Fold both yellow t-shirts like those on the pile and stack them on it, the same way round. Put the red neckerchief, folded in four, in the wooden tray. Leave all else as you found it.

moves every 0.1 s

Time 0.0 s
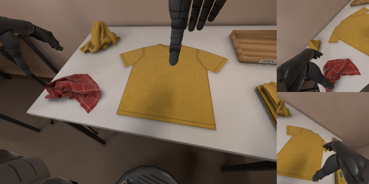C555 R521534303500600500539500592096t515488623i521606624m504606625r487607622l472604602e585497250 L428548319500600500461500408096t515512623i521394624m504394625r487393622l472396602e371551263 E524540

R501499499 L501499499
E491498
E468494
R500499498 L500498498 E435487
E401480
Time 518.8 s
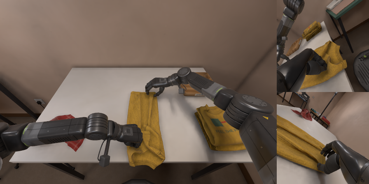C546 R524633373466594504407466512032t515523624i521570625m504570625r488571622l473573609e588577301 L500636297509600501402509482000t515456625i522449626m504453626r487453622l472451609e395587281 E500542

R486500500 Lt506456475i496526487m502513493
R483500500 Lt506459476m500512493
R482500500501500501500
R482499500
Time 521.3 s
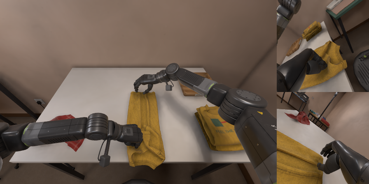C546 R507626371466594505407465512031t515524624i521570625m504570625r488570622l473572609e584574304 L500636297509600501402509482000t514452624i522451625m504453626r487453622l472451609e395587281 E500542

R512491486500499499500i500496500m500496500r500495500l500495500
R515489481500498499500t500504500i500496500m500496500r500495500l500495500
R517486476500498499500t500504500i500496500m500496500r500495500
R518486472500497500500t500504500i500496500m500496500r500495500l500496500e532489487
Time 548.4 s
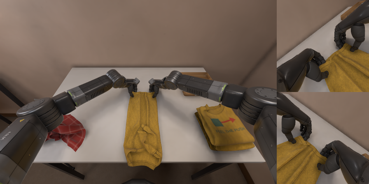C547 R526637377479598495477500597029t515524624i521567626m504568625r487568622l472571609e595569300 L496637378520598494471500404028t515476625i521434626m504431625r487431621l472430609e425582301 E500542

Rt500504500i500493500m500495500r500494500l500495500 Lt500495500i500507500m500505500l500505500
Rt500505500i500493500m500495500r500494500l500495500 Lt500495500i500507500m500505500r500505500l500505500
Rt500505500i500493500m500495500r500494500l500495500 Lt500494500i500507500m500505500r500505500l500505500
Rt500505500i500493500m500495500r500494500l500495500 Lt500494500i500507500m500505500l500505500
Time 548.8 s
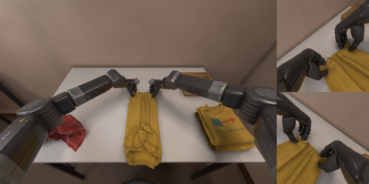C547 R526637377479598495477500597018t515528625i521560626m504563625r487561622l472566609e595569300 L496637378520598494471500404017t515471625i521441626m504437625r487437621l472435609e425582301 E500542

Rt500505500i500493500m500495500r500494500l500495500 Lt500494500i500508500m500505500r500505500l500505500
Rt500506500i500493499m500494500r500494500l500495500 Lt500493500i500508499m500506500r500505500l500505500
Rt500506500i500492499m500494500r500494500l500494500 Lt499493499i500508498m500506500r500505500l500505500
Rt499506499i500493498m500494499r500494499l500494500 Lt499492499i500507498m500506500r500505500l500505500
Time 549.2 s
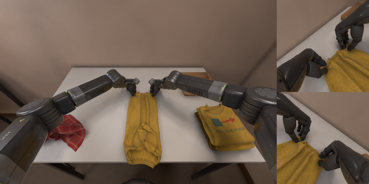C547 R526637377479598495477500597006t516533625i521551626m504556626r487554622l472559609e595569300 L496637378520598494471500404006t516467626i522448626m504443626r487443621l472441609e425582301 E500542

Rt499507500m500494500r500494499l500494500 Lt499495499m500506499r500505500l500505500
Rt499508499m500494499r500495500l500494500 Lt500496499i499503499m501507499r500505500l500505500
Rt500503499m500494499l500494500 Li499502499m501507499r500505500l500505500
Rt500512496m500496498 Lm501507499r500505500l500505500
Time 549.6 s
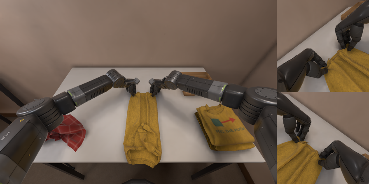C547 R526637377479598495477500597002t516534626i522549625m504552626r487547622l472551610e595569300 L496637379520598494471500404003t516467626i521450625m504448627r487449622l472448609e425582301 E500542

Rt502528489i498488495m501492496 Lt501480493i499510496m500505496r500505500
Rt504541480i497481491m501489494 Lt503464484i498517492m501509494
Rt506544475i497477488m501488493 Lt506453475i497523488m501512492
hold
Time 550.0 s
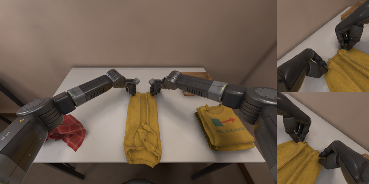C547 R526637377479598495477500597000t515539624i522551626m503550625r487547622l472549609e595569300 L496637378520598494471500404000t516465625i521450626m505449626r487453622l472451609e425582301 E500542

Rt506541476
hold
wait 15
R499499504 L499499502
R497499508 L497499506501499500500
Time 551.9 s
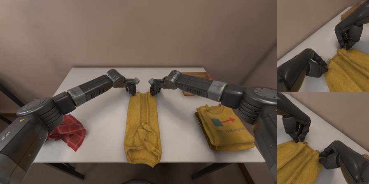C546 R526637379480598496477500597000t515540624i522552626m502549625r487547622l472549609e594569301 L496637379520598494471500404000t516464625i521449626m506448626r487453622l472451609e425582301 E500542

R495498513501499500500 L495498511
R494497515 L493497514501499500500
R493494517502499500500 L493495515501498499500
R494493515502499500500e484497506 L493492513502498499500e504493503
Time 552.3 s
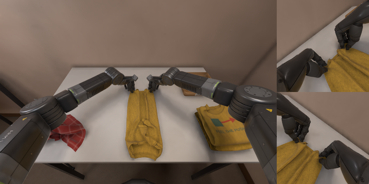C547 R523636385479598497475498597000t515540624i522552626m502549625r487547622l472549609e588570303 L494636385521598496473501404000t516464625i521449626m506448626r487453622l472451609e427581302 E500542

R496490511502498501500 L495490509
R497489506502498501500 L496488504502499500500
R499486501 L499487500502499500500
R500484498502500500500 L499484499
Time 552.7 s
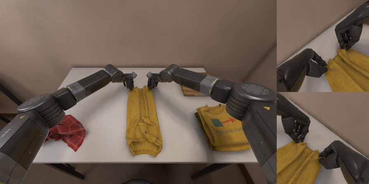C547 R522632387479598498474496596000t515540624i522552626m502549625r487547622l472549609e586568304 L493632387521598499474504403000t516464625i521449626m506448626r487453622l472451609e427579302 E500542

R501482496 L500482497501500500500
R500484495 L500483495
R500485495 L500485494501500500500
R500489495 L500489495
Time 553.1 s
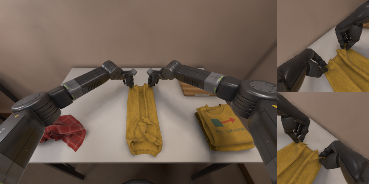C546 R523626386479598499474495596000t515540624i522552626m502549625r487547622l472549609e589565303 L492626386521598500474505403000t516464625i521449626m506448626r487453622l472451609e424577303 E500542

R500493496501500500500
L499497498
hold
hold
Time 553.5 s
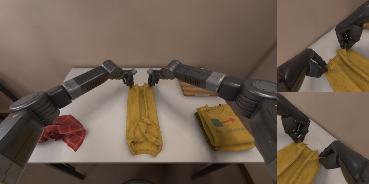C546 R523625386479598500474494596000t515540624i522552626m502549625r487547622l472549609e590565303 L492625385521598500474505403000t516464625i521449626m506448626r487453622l472451609e423577302 E500542

L500499499
hold
hold
L501499499
R500499498
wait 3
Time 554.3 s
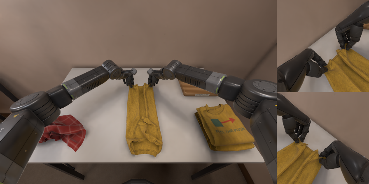C546 R523625385479598500474494596000t515540624i522552626m502549625r487547622l472549609e590565303 L493625385521598500474505403000t516464625i521449626m506448626r487453622l472451609e424577302 E500542

R500494497 L500495496501500499500
R501490494 L501490493
R502484490502500501500 L501484489501500499500
R502481486e515489494 L502480486502500500500
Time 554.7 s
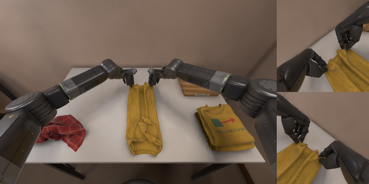C547 R523621383478598501474493596000t515540624i522552626m502549625r487547622l472549609e593563302 L493621382522597501474507404000t516464625i521449626m506448626r487453622l472451609e421576302 E500542

R502478482503500501500e518487493 L503478483503500500500
R502477479503500500500 L503478479503500499500
R503480477503500500500 L502480477503500499500e484494495
R501482476503500501500 L501482476503500499500
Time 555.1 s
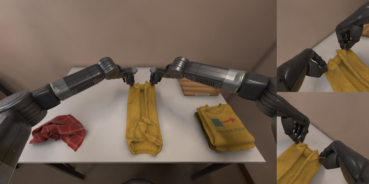C547 R524612375477597506474488596000t515540624i522552626m502549625r487547622l472549609e601558299 L494612375523597506475512404000t516464625i521449626m506448626r487453622l472451609e415574300 E500542

R501486474502500501500 L500485475502500499500
R500488472502500501500 L500488473502500499500
R500488471502500501500 L500489471502500499500
R500490470502500501500 L500490469502500500500
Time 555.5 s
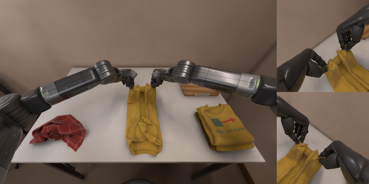C547 R524608364476597509474485595000t515540624i522552626m502549625r487547622l472549609e608557294 L494608364524597509475515404000t516464625i521449626m506448626r487453622l472451609e409574297 E500542

R500493469502500501500 L499493469502500500500
R500497469503499501500e513500489 L500496469503501499500
R500501470503499500500 L500500470503501499500
R499504470503500500500 L500504470503500499500e489505490
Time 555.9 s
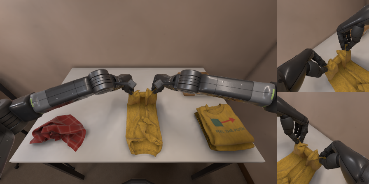C546 R524607352475596513474480595000t515540624i522552626m502549625r487547622l472549609e614558289 L494607352525596513475520405000t516464625i521449626m506448626r487453622l472451609e403576293 E500542

R499508470503500501500 L500508470503500499500e490507490
R500510470503500501500 L499510470503500499500
R501511470503500501500 L500512470503500499500
R500511471503500501500 L500511472503500499500
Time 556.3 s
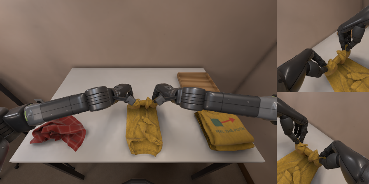C546 R524611341474595518475476594000t515540624i522552626m502549625r487547622l472549609e618563285 L494611341527595518476524406000t516464625i521449626m506448626r487453622l472451609e399580289 E500542

R500511472503500501500 L500512472503500500500
R500512471503500501500 L499512472503500500500
R500512471503500501500 L500512471503500499500
R500513472503500500500e505512491 L500513471503500499500e495512488
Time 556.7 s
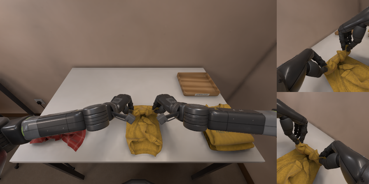C546 R524616330472594522475471593000t515540624i522552626m502549625r487547622l472549609e621569280 L494616330527594522476529407000t516464625i522449626m506448626r487453622l472451609e397585284 E500542

R500514473503500500500e504512491 L500514472503501499500
R499514473503500501500e504514490 L500514473503500499500
R500515473503500501500e504517488 L500514473504500499500
R500515473504500501500e503517488 L500514473504500499500
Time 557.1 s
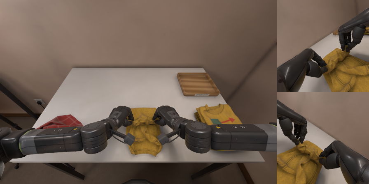C546 R525623320472592526476467591000t515540624i522552626m502549625r487547622l472549609e622575276 L494623319529592526476534409000t516464625i522449626m506448626r487453622l472451609e396591279 E500542

R500514475504500501500 L499514476503500499500
R499512479503500501500 L500512479503500499500
R499509485 L500509485
R500506489501499500500 L500507489502500500500
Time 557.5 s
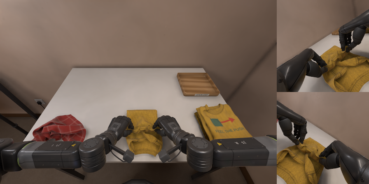C546 R524627312471591530476463590000t515540624i522552626m502549625r487547622l472549609e623581273 L495627312530591530477537410000t516464625i522449626m506448626r487453622l472451609e395597273 E500542

R500503494501499500500
L500501498
hold
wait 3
R500500501 L499500500
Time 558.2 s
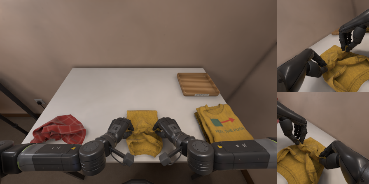C546 R524628311470591530475462589000t515540624i522552626m502549625r487547622l472549609e623582271 L495628311529591530477538410000t516464625i522449626m506448626r487453622l472451609e395598272 E500542

L499500501
hold
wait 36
R500499498499500500500 L500499497499500500500
R500499496498500499500 L500499495497500501500
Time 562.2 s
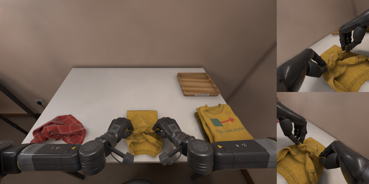C546 R524628311470591530475463589000t515540624i522552626m502549625r487547622l472549609e623582271 L494628311529591530477537410000t516464625i522448626m506448626r487453622l472451609e395598272 E500542

R500499494497500499500 L500499494497500501500
R499500494497500499500 L500499495497500501500
R500500494497501499500 L500500494497500500500
R500500495497500499500 L500499494497500500500
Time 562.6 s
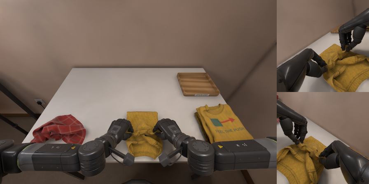C546 R524628309472592526475467591000t515540624i522552626m502549625r487547622l472549609e623581272 L494628309528592526476533409000t516464625i522449626m506448626r487453622l472451609e395598273 E500542

R500499495497500499500 L500499494497500501500
R499499495497500500500 L500499495497500501500
R499499496498500500500
hold
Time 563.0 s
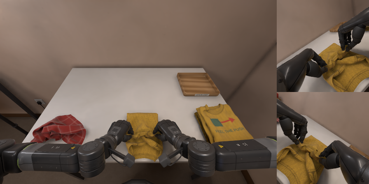C546 R524628307472593523475470592000t515540624i522552626m502549625r487547622l472549609e623581272 L494628307528593523476530408000t516464625i522449626m506448626r487453622l472451609e396598273 E500542

hold
hold
R500499500498500499500t505535481i497478490m503493496r500502500l500502500 L500499499498500501500t504461480i497522489m499510494r500497500l500498501
R500498500496500499500t502515493i499494497m502504499r500508500l499508501 L500498499496500501500t501481492i499506497m498498498r500492500l498491501
R500497500495500499500t500490500i499513500m500514500r499518501l499519501 L500497500495500501500t499506499i500487500m499488500r500483501l499480501e502493509
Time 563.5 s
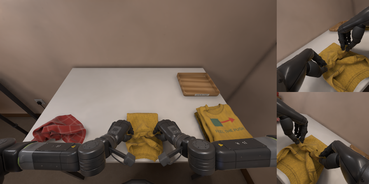C546 R524628307473594521475472593000t516540624i522553626m504550625r487548622l472550609e623580273 L494628307527594521476528407000t516463625i522448626m505448626r487452622l472450610e396597274 E500542

R499497500495500499500t499481501i499518500m500518501r500519500l500522500 L499498500495500501500t499516500i499481500m500483500r500481501l500478500
R499498500495500498500t499477501i499520499m500517500l501513499 L500498500495500502500t499519500i499480499m500484499r501487500l501486499
R499498501495500498500t500486501i500512499m501512501r501509499l501507499 L500498500495500502500i499488499m500489499r500491499l501493499
R500498500495500498500t500496500i500504499m500505500r500506500l501504499 L500497501495500501500t500504500i500497499m500496500r500494499l501497499
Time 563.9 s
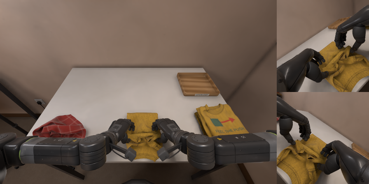C546 R524628307475596513474480595036t515521624i521573626m504570625r487568622l472571610e622578275 L494628306525596513475520405036t515479624i521427625m504428625r488432622l471428609e397595277 E500542

R500497500495500499500i500499500r500504500 L500497500495500501500
R500497500494500499500l500502500 L500498500495501501500
R500497500495500499500e497491507 L500498500495501502500t500499500
R500497500495500498500 L500498500494500502500
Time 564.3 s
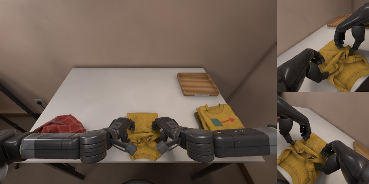C546 R524627307476597506474488596036t515521625i521572626m504572625r487572622l473575609e621575278 L494627306523597506474512404036t515479625i521428625m504428625r487428621l472426609e397593279 E500542

R499498500495500498500 L500497500494500501500
R499498500495500498500 L500497500495500501500
R499498500495500499500 L500498500496500501500
L500499500497500501500
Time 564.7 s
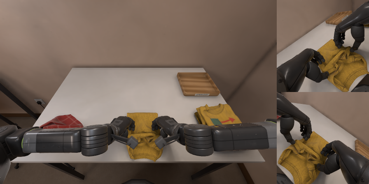C546 R524626306479598500474494596036t515521625i521572626m504572625r487572622l472575609e620573280 L494626306522598500474506404036t515478624i521428625m504428625r487428621l472426609e399592281 E500542

L500499500
hold
hold
hold
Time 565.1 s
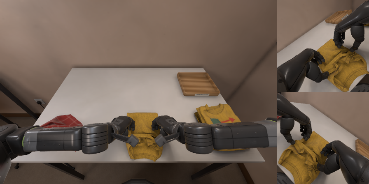C546 R524626306479598498474496596036t515521625i521572626m504572625r487572622l472575609e620573280 L494626306521598498474503403036t515478624i521428625m504428625r487428621l472426609e399592282 E500542

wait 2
R500496500498500499500 L500496500498500501500
R500493501496500499500 L500493501496500501500
R500490504494500498500 L500489504494500502500
R500489506491500497500 L499489506492500502500
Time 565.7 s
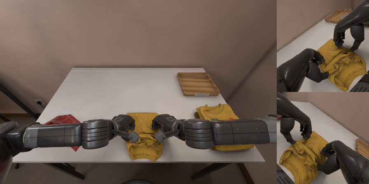C546 R524625307480598495474500596036t515521625i521572626m504572625r487572622l472575609e620570281 L494625306520598494474500403036t515478624i521428625m504428625r487428621l472426609e400590284 E500542

R499488509489500497500 L500488509490500503500
R499490512488500497500 L500491512488500503500
R499493514489500497500 L500493514488500503500
R499495515490500497500 L500495515490500503500
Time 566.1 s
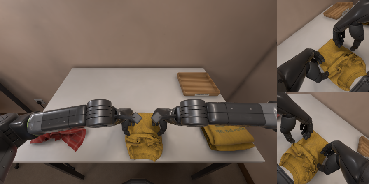C546 R524621311484596478474517595036t515521625i521572626m504572625r487572622l472575609e617565286 L494620310516596478475483405036t515478624i521428625m504428625r487428621l472426609e403585289 E500542

R499496512493500498500 L500496512493500502500
R500498509495500499500 L501497508495500501500e504493506
R500498504 L500498504
R499499501499500500500
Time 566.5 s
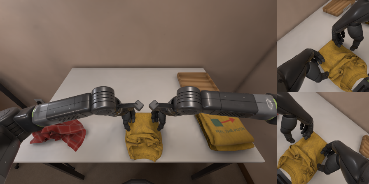C546 R524620315486594470474525593036t515521625i521572626m504572625r487572622l472575609e615563288 L495620314514595470475474407036t515478624i521428625m504428625r487428621l472426609e405583291 E500542

R499499499 L499500499500500500500
hold
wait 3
R501499498
hold
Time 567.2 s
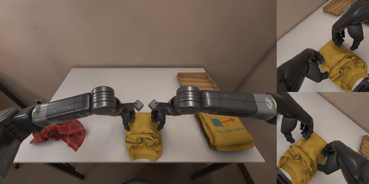C546 R524620314486594470474526593036t515521625i521572626m504572625r487572622l472575609e615563288 L494620314514594470475474407036t515478624i521428625m504428625r487428621l472426609e404583291 E500542

hold
hold
R500499498t500495500i500505500m500505500r500506500l500505500 L499499498499499499500t500506500i500494500m500495500r500494500l500494500
R500498496499501501500t500489500i500511500m500511500r500511500l500510500 L499498496t500511500i500489500m500489500r500488500l501491500
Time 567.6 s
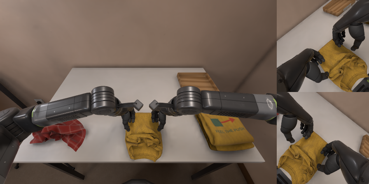C546 R524620314486594470474526593040t515519625i521574626m504574625r487575622l472577610e615563288 L494620314515594470476474407041t515481624i521425625m504425626r487425621l472423609e404583291 E500542

R501497493498502503500t500484500i500516500m500516500r500514500l500515499 L498498493498499497500t500516500i500484500m500484500r500485500l501487500
R502497492497502504500t500482500i500517500m500517500r500516500l500516497 L497497491498498496500t500518500i500483500m500482500r500482500l500486498
R503497490497502505500t500482500i500517500m500518500r500518500l500515495 L496497490497497495500t500518500i500483500m500482500r500482500l500486497
R503497489496503505500t500482499i500517499m500518500r500519500l500513494e511499490 L496496489497497495500t500518498i500486500m500482499r500483500l500486495
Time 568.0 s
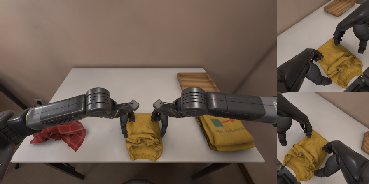C546 R525619311479592467476528593084t515498625i521596626m504596626r487596622l472597606e618563285 L493619311521592467477472407084t515503625i521403625m504403626r487403622l472405607e402584289 E500542

R503497489496503505500t500487498i500512498m500513499r500511499l500510495e510498490 L497497489496498495500i500491499r500490500l500490496
R503497490497502505500r500507499e509499490 L497498490496498495500t500507499i500493499r500493500l499493496
R502498492498501504500 L497498493498499496500m500498500
R501499494498501503500i500503499m500501500 L498498495499499497500
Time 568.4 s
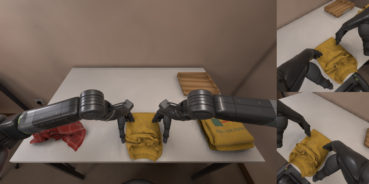C546 R526618307473589464476530592096t515488623i521601626m504606625r487606621l472604602e621563281 L492618307527589464477470407096t515512623i521394624m504394625r487393622l472396602e398584285 E500542

Rr500501500 L499498497
hold
R500499499
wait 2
L500499499
hold
L500499498
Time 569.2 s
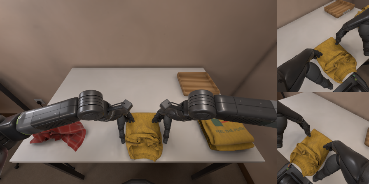C546 R526618307472589463477531592096t515487623i521604625m504607625r487607621l472605602e622563280 L492618307528589464477470407096t515512623i521394624m504394625r487393622l472396602e397585285 E500542

hold
hold
L500499499
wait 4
R500499500 L500499500
R500499501 L500499501 B499500500
R500499503 L500499502 B497500500
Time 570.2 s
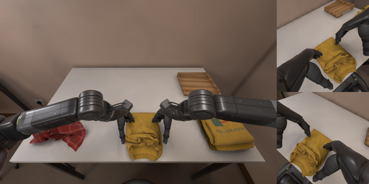C546 R526618307472589463477531592096t515487623i521604625m504607625r487607621l472605602e622563280 L493618307528589464477470407096t515512623i521394624m504394625r487393622l472396602e397585285 E500542

R500499504 L499499503 B495500500
R500499504 L499499504 B494500500
R499499505 L499499506 B493500500
R499499507 L500499508 B492500500
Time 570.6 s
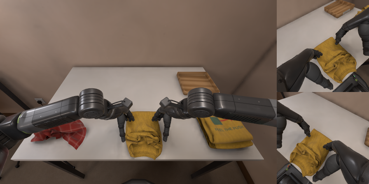C546 R526618309472589463476531592096t515487623i521604625m504607625r487607621l472605602e621563281 L492618309528589464477470408096t515512623i521394624m504394625r487393622l472396602e398584285 E500542

R500499509 L500499509 B491500500
R500499510 L500499510 B490500500
R500499511 L500499511500500500500 B488500500
R500498512 L500499512 B487500500
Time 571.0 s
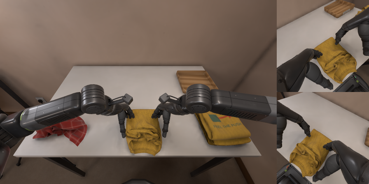C546 R526618313472589463476531592096t515487623i521604625m504607625r487607621l472605602e620563282 L492618313528589464477469408096t515512623i521394624m504394625r487393622l472396602e398584286 E500542

R500498512 L500498512 B486500500
R500499513 L500498513 B486500500
R500500515 L500499515 B485500500
R499499516 L500499516 B484500500
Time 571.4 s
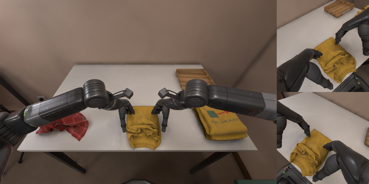C546 R526618319472589463476531592096t515487623i521604625m504607625r487607621l472605602e619563283 L493618318528589463477469408096t515512623i521394624m504394625r487393622l472396602e400584287 E500542

R499499516 L499499516 B483500500
R500498516 L499499515 B483500500
R500499517e494497506 L500499516 B483500500
R500499517 L500499517 B483500500
